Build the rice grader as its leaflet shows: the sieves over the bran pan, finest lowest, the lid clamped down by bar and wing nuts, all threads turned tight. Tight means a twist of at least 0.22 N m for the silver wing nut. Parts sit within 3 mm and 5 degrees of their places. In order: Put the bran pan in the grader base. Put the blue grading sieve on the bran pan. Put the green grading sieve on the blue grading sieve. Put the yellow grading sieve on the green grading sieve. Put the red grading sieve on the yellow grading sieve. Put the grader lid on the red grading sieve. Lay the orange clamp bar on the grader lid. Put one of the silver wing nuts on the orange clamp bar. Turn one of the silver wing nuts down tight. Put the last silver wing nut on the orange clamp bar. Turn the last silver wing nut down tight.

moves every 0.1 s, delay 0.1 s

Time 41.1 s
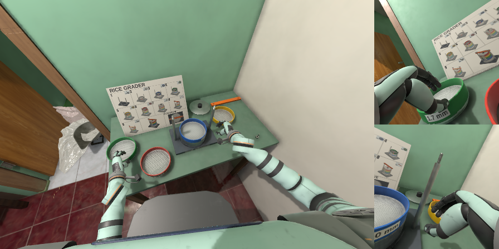C552 R544642356463584540522466591026t512520604i518559606m503558605e604610261 L421654319496576565553557437025t513477603i518441605m504439605e446623204 E495549

R531502522502502499500e509489508 Lt499500500i500501500m500501500
R524500516 Lt500491498i500507499m500504499
R516498510 Lt500506502i500496501m500499501
R508498505 Lt500505501
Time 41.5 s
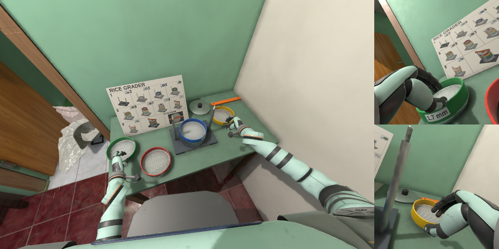C552 R558644365465583543524464590026t512520604i518559606m503558605e609604265 L421653319496577564553556436019t513475603i518445605m504442605e445623204 E495549

hold
R499498499
R499498499501500500500
hold
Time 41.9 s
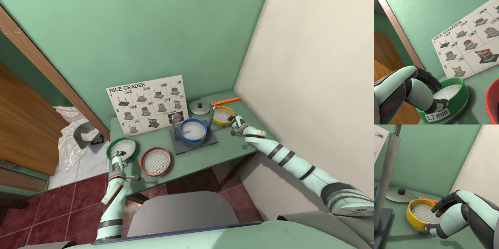C552 R560643366465583543524464590026t512520604i518559606m503558605e609603266 L421654319496577564553556436025t513479604i518441605m504441605e445623204 E495549

hold
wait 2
R499498499 L498499499
L497500499
hold
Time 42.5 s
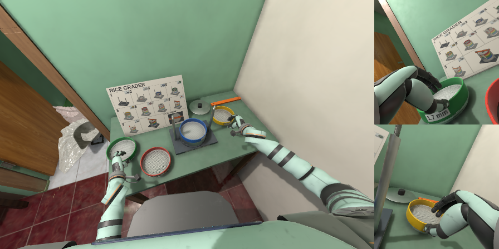C552 R560643366465583543524463590026t512520604i518559606m503558605e609604265 L420654319496577564553556436026t513480604i518441605m504441605e445623204 E495549

hold
L500504500e499500501
L500511500e502500502
L500515499e506501504
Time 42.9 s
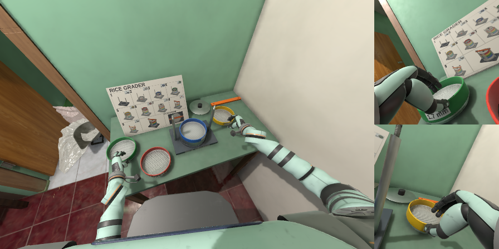C552 R560643366465583543524463590026t512520604i518559606m503558605e609604265 L420655319496577564553556436026t513480604i518441605m504441605e444623204 E495549

L500516499e508501505
L500513499e507501505
L500509499e505501504
L500505499e502501502
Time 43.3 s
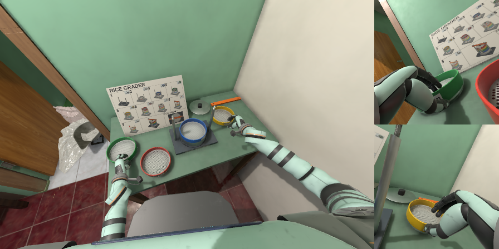C552 R560644366465583543524463590026t512520604i518559606m503558605e609604265 L420662319496577564553556436026t513480604i518441605m504441605e448624206 E495549

hold
hold
Lt500497500i500503500m500503500
Lt500495500i500506500m500505500
Lt500495500m500506500
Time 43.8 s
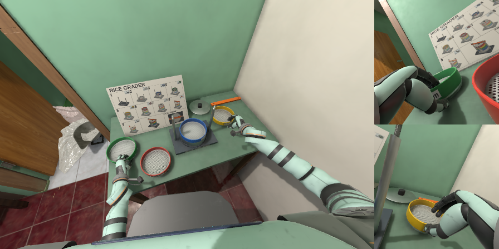C552 R560643366465583543524463590026t512520604i518559606m503558605e609604265 L420663319496577564553556436025t513480604i518442605m504442606e448624206 E495549

Lt500495500i500506500m500506500
Lt500496500i500506500m500506500
Lt500496500i500506500m500506500
Lt500496500i500506500m500506500
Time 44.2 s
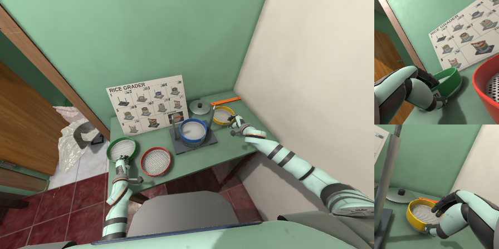C552 R560643366465583543524463590026t512520604i518559606m503558605e609604265 L420663319496577564553556436012t513474604i518449606m504449606e448624206 E495549

Lt500496500i500501499m500506499
Lt500496500i500500499m500506499
Lt500498499i500505498m500501499
Lt500493497i500508498m500501499
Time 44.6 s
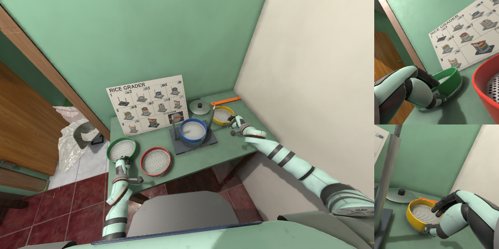C552 R560643366465583543524463590026t512520604i518559606m503558605e609604265 L420663319496577564553556436004t513470605i518452605m504456605e448624206 E495549

Lt501491496i499510497m500501498
L499498500i499508498m500502499
L499493500t501491497i499508497
L499486499t501489496i499508497e486499494
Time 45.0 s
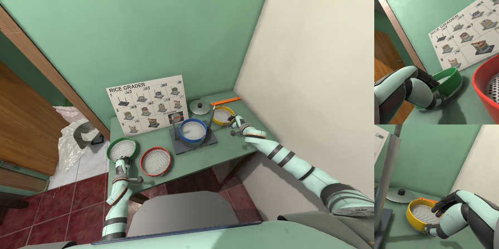C552 R560643366465583543524463590026t512520604i518559606m503558605e609604265 L420663319496577564553556436001t513469604i518454605m504457604e448624206 E495549

L499478499501500500500t501487496i499509497e477498491
L499472499i500509496m500502499
L499475499t500487495
L500482499i500510496
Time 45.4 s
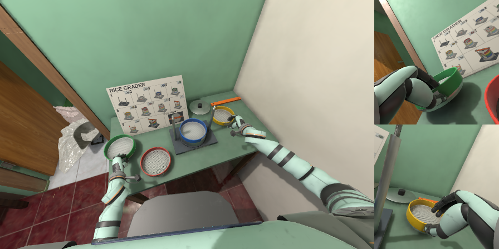C552 R560644366465583543524463590026t512520604i518559606m503558605e609604265 L420654319496577564553556436000t514469604i518455605m503457604e439623203 E495549

L500490500
L500496500
hold
hold
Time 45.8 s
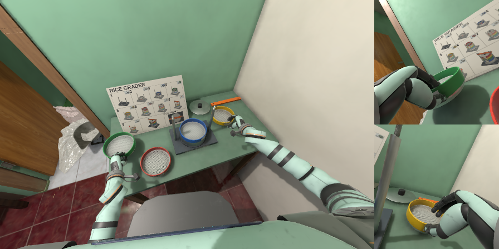C552 R560644366465583543524463590026t512520604i518559606m503558605e609604265 L420651319496577564553556436000t513469604i518455605m503457604e436623202 E495549

L502491502e491500501
L507483505500501500500e481501504
L513475511500502500500e475502511
L518469516500503500500e479504518
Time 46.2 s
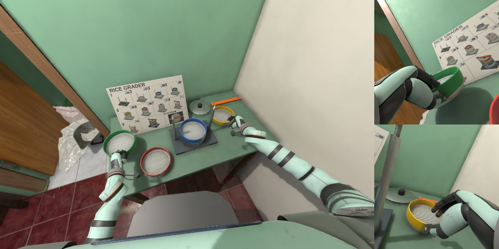C552 R560643366465583543524463590026t512520604i518559606m503558605e609604265 L423646321497577564552555435000t513469604i518455605m503457604e432623203 E495549

L523464520500504500500
L527462523500505500500e491507532
L529463524499505500500e490506539
L529464524499505500500e497506542
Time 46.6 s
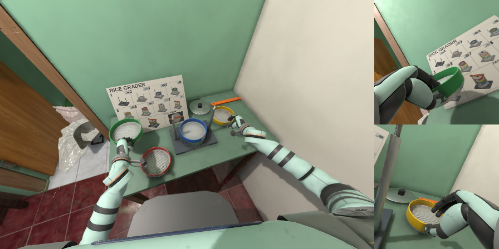C552 R560643366465583543524463590026t512520604i518559606m503558605e609604265 L434631330501578563549555432000t513469604i518455605m503457604e426626214 E495549

L530464524499506499500e498504545
L532466523499506499500e496501549
L533468523499506500500e498498551
L534470524499506500500e498494553
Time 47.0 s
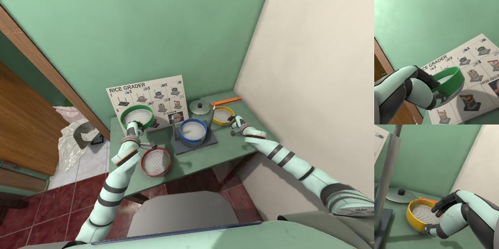C552 R560644366465583543524463590026t512520604i518559606m503558605e609604265 L448617341507579561543552427000t513469604i518455605m503457604e425627234 E495549

L536472524499506499500e498489553
L538475524499507499500e502486551
L541480522499507499500e502483550
L543485521499507499500t501488496m500503498e500479549
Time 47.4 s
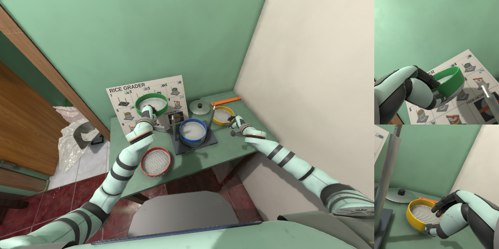C552 R560644366465583543524463590026t512520604i518559606m503558605e609604265 L465607352513581558536550421000t513469604i518455605m503457604e425623257 E495549

L544491518499507499500e504479543
L546497515499507499500e506478538
L547505507499507499500e506479531
L546512499499507499500e511487519
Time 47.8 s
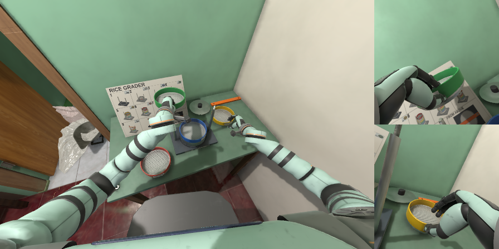C552 R560643366465583543524463590026t512520604i518559606m503558605e609604264 L486605360519582554529548417000t513469604i518455605m503458604e428614276 E495549

L540520487499507499500e514500503
L535525476499507499500e511508492
L527527468499507499500e506512485
L520528465499506499500e501513481
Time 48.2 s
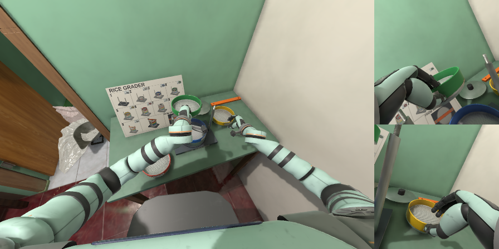C552 R560643366465583543524463590026t512520604i518559606m503558605e609604264 L503615353525583550521546414000t513469604i518456605m503457604e433612279 E495549

L514529466499505499500e497512481
L509528471499505499500e495509484
L505524482e495506489
L501518491e497503494
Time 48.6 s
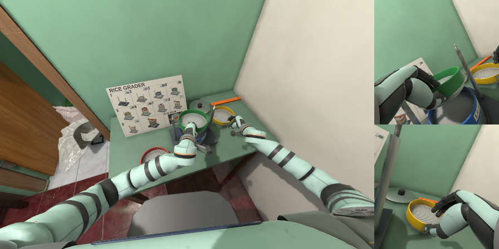C552 R560643366465583543524463590026t512520604i518559606m503558605e609604265 L509628340529583547515544412000t513469604i518455605m503457604e432618272 E495549

L500508496
hold
L499498499
hold
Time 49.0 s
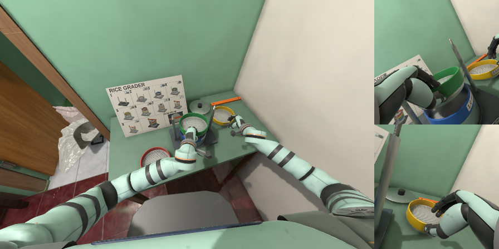C552 R560644366465583543524463590026t512520604i518559606m503558605e609604265 L510632339529584546515544411000t513469604i518455605m503457604e431619270 E495549

hold
L499502499500500499500
L499506499499500498500
L499506498
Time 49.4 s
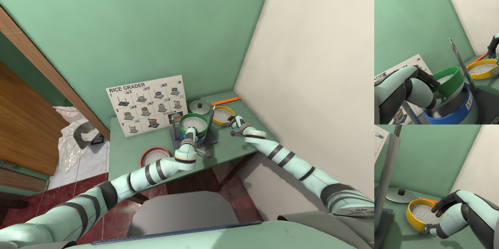C552 R560643366465583543524463590026t512520604i518559606m503558605e609604265 L510633339530584546515543411000t513469604i518455605m503457604e431619270 E495549

L499504498
L499504499
L499504500
L499502501
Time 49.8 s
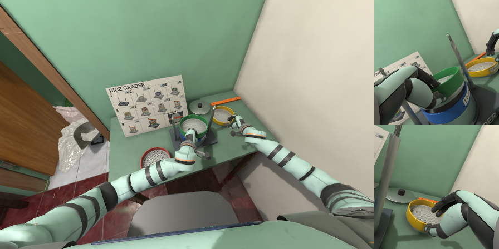C552 R560643366465583543524463590026t512520604i518559606m503558605e609604265 L510636339531584545515542411000t513469604i518455605m503457604e431619269 E495549

L499499503
L498498504
L498499504
L498502502503500500500
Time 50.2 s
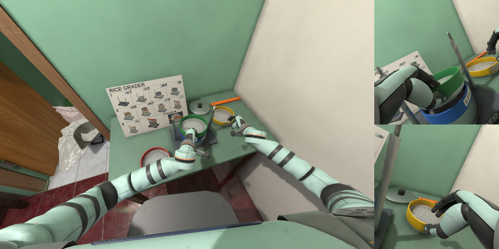C552 R560643366465583543524463590026t512520604i518559606m503558605e609604265 L509637341531584545515542411000t513469604i518455605m503457604e431619270 E495549

L499505498505500500500
L499506496505500500500
L500507496505500501500
L500507496506500501500
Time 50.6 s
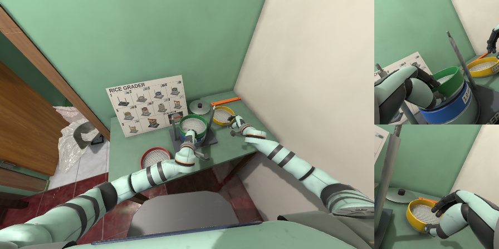C552 R560643366465583543524463590026t512520604i518559606m503558605e609604265 L509640341531581550515548413000t513469604i518456605m503457604e431619269 E495549

L499507497505500500500t500491497i499507497e498500500
L499503498t500497499i500502499m500501499
Lt500501500i500499500m500499500
Lt500502500i500499500m500499500
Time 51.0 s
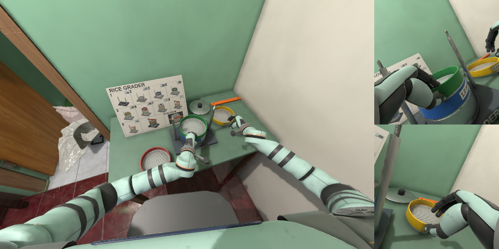C552 R560643366465583543524463590026t512520604i518559606m503558605e609604265 L509642340530579554515552416001t513470604i518454605m503457604e430619268 E495549

Lt500502500i500498500m500498500
Lt500503500i500498500m500497500
Lt500506500i500493500m500492500
Lt500508500i500491500m500490501
Lt500505500m500491501
hold
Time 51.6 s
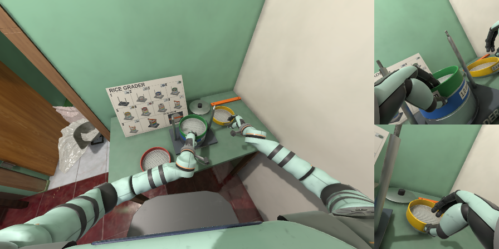C552 R560643366465583543524463590026t512520604i518559606m503558605e609604265 L510642340530579554515552416014t513476604i518448605m503449604e430619268 E495549

Lt500500501
Li499499500m501499500
hold
hold
R498493500500502498500 L499490499t500505500i500494501m500494501
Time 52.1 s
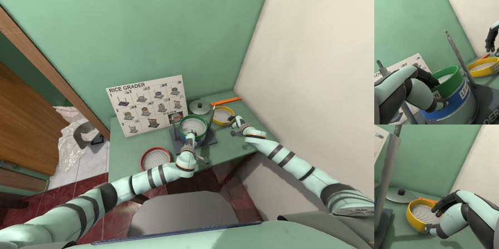C552 R560643366465583543524463590026t512520604i518559606m503558605e609604265 L510642340530579554515552416021t513478605i518444605m504444605e430619268 E495549

R496490503502505496500 L497480498t500507499i500493500m500492500
R489499512505508495500 L487474495499499500500m500493500
R483511521507510493500 L475473493497496501500t500504500e486501494
R486517527510507494500 L462480490494494501500e480502489
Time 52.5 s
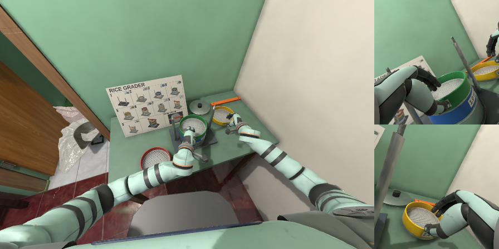C552 R557643371474583550530458586026t512520604i518559606m503558605e604608266 L505634339529579553516551415034t513484604i518437605m504437605e428619268 E495549

R493519528512502496500 L453488488492493501500e476503481
R497519518509499498500 L450493486492492502500e476503477
R499517507505499499500 L449496485492491502500e477503476
R501509501 L448497486491490502500e480502476
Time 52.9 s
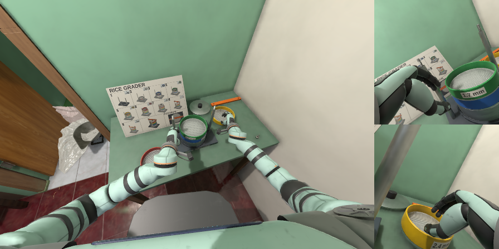C552 R555652381480576561530445578026t512520604i518559606m503558605e589616270 L486630333523586546525541412036t513485605i517437605m504436605e419620260 E495549

R500502499 L448497486490489502500e483501476
L448498486490489502500e485500477
L448499487490489502500e486500478
L447498487489489503500e488499479
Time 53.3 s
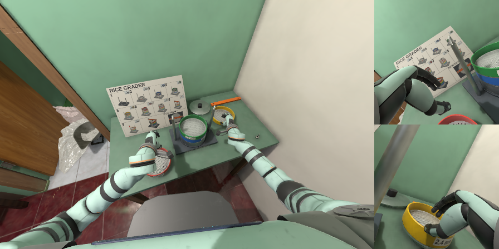C552 R555654381480576562530444578026t512520604i518559606m503558605e586618270 L460629327514593534539527412036t513485605i517437605m504436605e408621247 E495549

L448497486489489503500e489498480
L448498486490489502500e490498481
L448498486490490502500e490498483
L448498486489490503500e491497485
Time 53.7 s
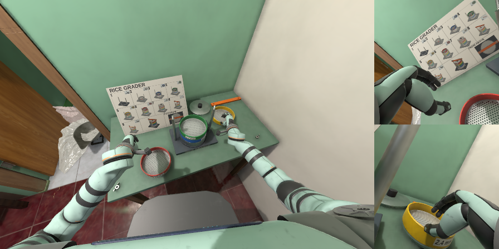C552 R555654381480576562530444578026t512520604i518559606m503558605e586618270 L440629322508597523550516415036t513485605i517437605m504436605e404620240 E495549

L448498487490490503500e490495486
L448498487491490502500e488493487
L448498486491490502500e487493488
L451498487492492502500
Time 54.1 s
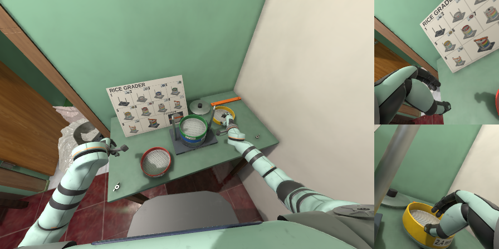C552 R555654381480576562529444578026t512520604i518559606m503558605e586618270 L417628316503600509561505421036t513485605i517437605m504436605e399617234 E495549

L455498488493493502500
L466498491495495502500
L478498493
L489498496499499501500
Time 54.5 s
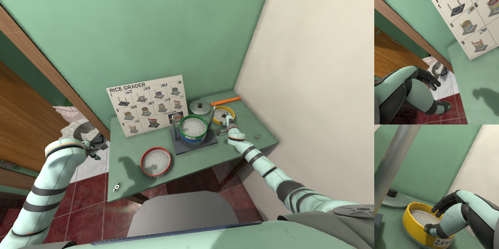C552 R555653381480576562529444578026t512520604i518559606m503558605e587618270 L400628311501600500568500426036t513485605i517437605m504436605e394614229 E495549

hold
hold
hold
hold
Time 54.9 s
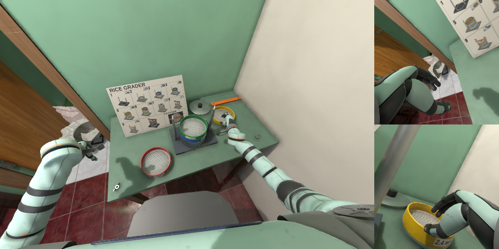C552 R555653381480576562529444578026t512520604i518559606m503558605e586618270 L398628310500600500568500427036t513485605i517437605m504436605e392613228 E495549

hold
L501499499
L502499499
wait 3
R500505499500499500500
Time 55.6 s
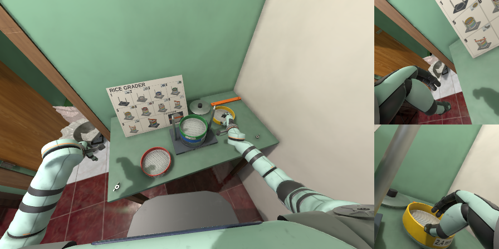C552 R555653381480576562529444578026t512520604i518559606m503558605e586618270 L399628310500600500568500427036t513485605i517437605m504436605e393613228 E495549

R500511499e495502501
R500515499e491503500
R500517499e487505500
R500514499e488504500
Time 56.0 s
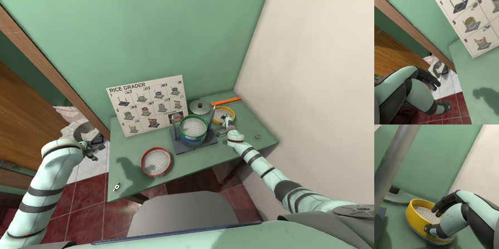C552 R555658381479576562529444578026t512520604i518559606m503558605e584619270 L399628311500600500568500427036t513485605i517437605m504436605e393613228 E495549

R500510499e492503500
R500504499e496502500
Re499501500
hold
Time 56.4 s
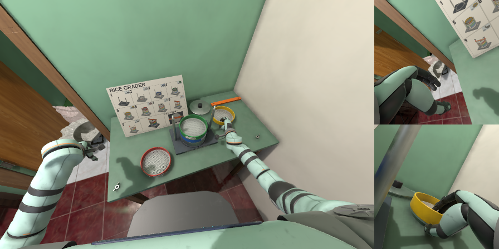C552 R555663381479576562529444578026t512520604i518559606m503558605e581620270 L399628310500600500568500427036t513485605i517437605m504436605e393613228 E495549

Rt500503500i500496500m500497500
Rt500505500i500494500m500495500
Ri500494500
Rt500504500i500494500m500495500
Rt500503500i500494500m500495500
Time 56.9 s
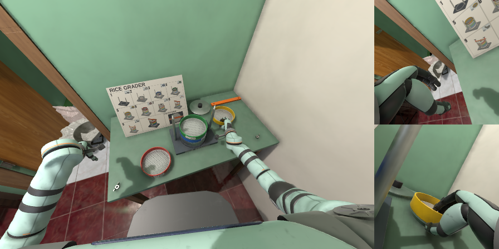C552 R555663381479576562529444578018t513524604i518554606m503555605e581620270 L399628310500600500568500427036t513485605i517437605m504436605e393613228 E495549

Rt500503500i500494500m500495500
Rt500504500i500493499m500495500
Rt500504500i500493499m500495500
Rt500504500i500497500m500495500
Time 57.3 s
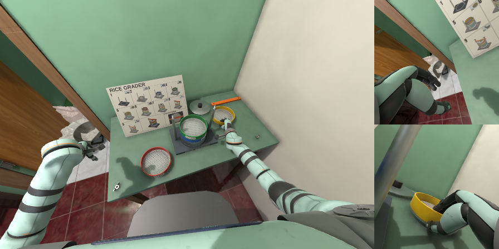C552 R555663381479576562529444578008t513527604i518547606m503549605e581620270 L399628310500600500568500427036t513485605i517437605m504436605e393613228 E495549

Rt500499500i499500500m500495500
Rt500503499i499496498m500500499
Rt501508498i499491497m500499499
Rt501514495i499489496m500498498
